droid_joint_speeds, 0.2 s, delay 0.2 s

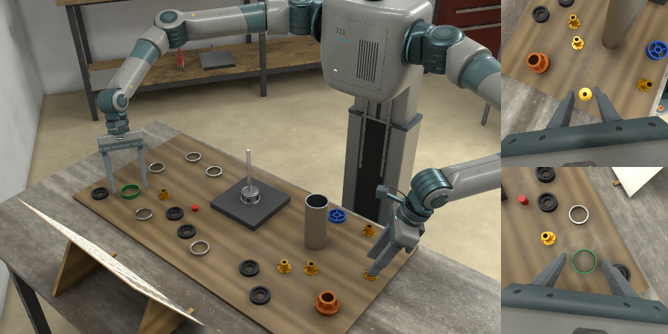R joints 89 49 -109 68 -66 54 -44, 752 -387 941, 22 32 -92, 82 -58 0, 83. L joints 74 68 -85 106 -90 61 -23, 592 356 959, 20 -33 -92, -86 -52 0, 47. Torso joints 787. Base. Camera 1461 748 1913, -60 -54 -58, -65 76 -4

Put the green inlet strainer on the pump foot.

[0.00, 0.00, 0.00, 0.00, 0.00, 0.00, 0.00, 0.35, 0.00, 0.00, 0.00, 0.00, 0.00, 0.00, 0.00, 0.63, 0.000, 0.000, 0.000, 0.00]
